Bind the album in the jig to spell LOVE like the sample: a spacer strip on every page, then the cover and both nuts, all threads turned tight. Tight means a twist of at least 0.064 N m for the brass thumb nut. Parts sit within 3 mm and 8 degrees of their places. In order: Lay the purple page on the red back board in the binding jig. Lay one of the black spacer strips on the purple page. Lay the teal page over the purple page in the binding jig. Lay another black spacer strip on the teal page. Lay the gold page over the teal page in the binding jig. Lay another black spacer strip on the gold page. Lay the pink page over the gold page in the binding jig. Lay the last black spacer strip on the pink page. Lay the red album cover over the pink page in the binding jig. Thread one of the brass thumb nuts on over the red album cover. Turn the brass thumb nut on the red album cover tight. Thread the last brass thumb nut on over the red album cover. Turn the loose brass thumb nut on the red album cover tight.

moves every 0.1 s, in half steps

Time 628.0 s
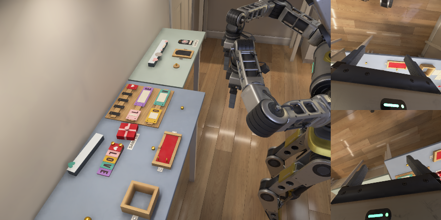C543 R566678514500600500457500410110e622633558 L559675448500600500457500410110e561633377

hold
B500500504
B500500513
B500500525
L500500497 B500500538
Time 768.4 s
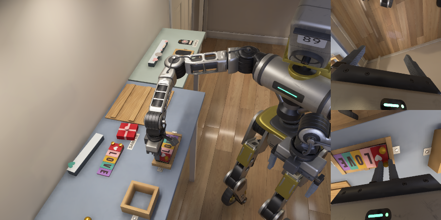C543 R480731422500600500470500405015e502663489 L579675355500600500562500421110e643632324

R500500503502616501500
R500500503500614500500
R500500503500614500500
R500502503500614500500
R500502503500614500500
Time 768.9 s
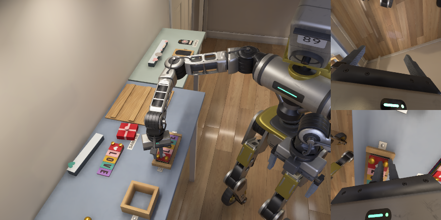C543 R480731422500600499400500494015e503665490 L579675354500600500562500421110e643632324

R500500503501614498500
R500500503501614498500e498494496
R500500503503614500500
R500500503502614501500
R502500501500614500500
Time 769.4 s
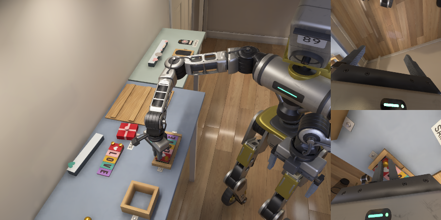C543 R480731422500600499448500586015e503665490 L579675355500600500562500421110e643633324

R500500503500614500500
R500500503501614498500
R500500503501614498500
R502502501500614500500
R502502501500614500500
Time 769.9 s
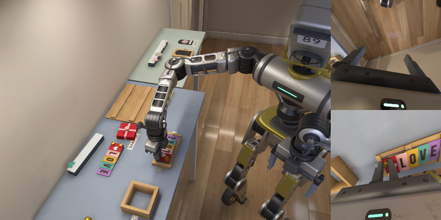C543 R480731422500600499552501585015e503667490 L579675355500600500562500421110e643632324

R499500502501614498500
R499500502501608498500
R502500501500568500500
hold
hold
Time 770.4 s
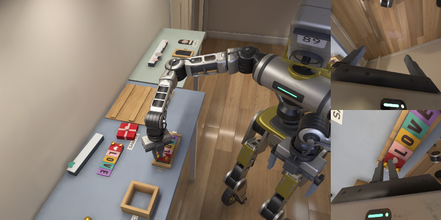C543 R480731422500600500592501539015e503668490 L579675355500600500562500421110e643632324

hold
R500500500500524500500
R500500500500546500500e498496496
R500500500500534500500
hold
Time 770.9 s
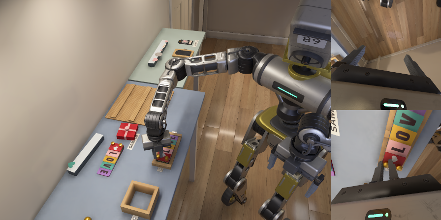C543 R480731422500600500598501518015e503667490 L579675355500600500562500421110e643633324

hold
R500500500500524500500
R500500500500546500500
R500500500500534500500
hold
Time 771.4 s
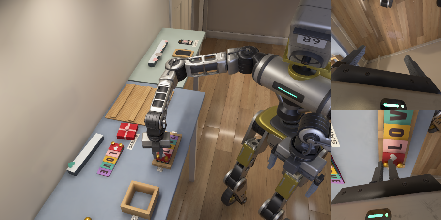C543 R480731422500600500600500496015e503668490 L579675355500600500562500421110e643633324

hold
R500500500500500500510
R500500500500500500509
hold
hold
R500494500
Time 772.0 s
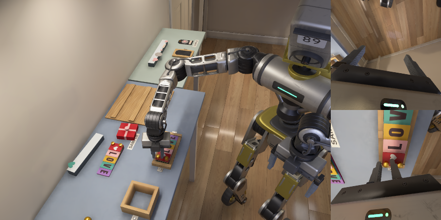C543 R480731422500600500600500496024e503668490 L579675355500600500562500421110e643633324

R500470500
R501444498
R511432496
R519430494
R516440495
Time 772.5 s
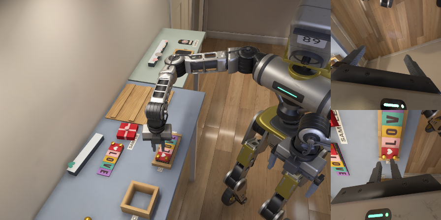C543 R482716421499600500600501496024e502663491 L579675355500600500562500421110e643633324

R514454495
R514460495
R515458494e501524486
R515456494501500498500e505560474
R512460497e507560468
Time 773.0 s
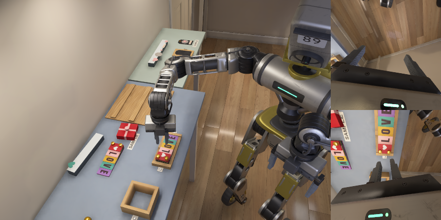C543 R486704420500600500600500496024e503666488 L579675355500600500562500421110e643633324

R508476499e506536479
hold
hold
hold
hold
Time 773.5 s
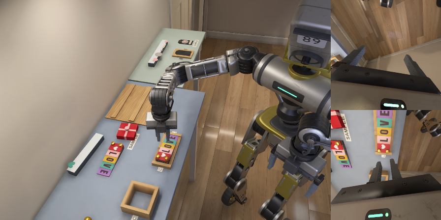C543 R487701420500600500600500496024e503671485 L579675355500600500562500421110e643633324

hold
hold
hold
hold
hold
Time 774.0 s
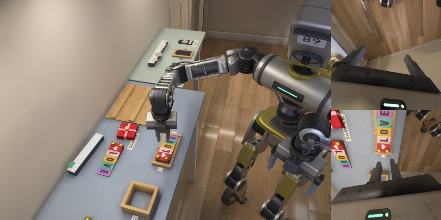C543 R487701420500600500600500496024e503671485 L579675355500600500562500421110e643633324

done
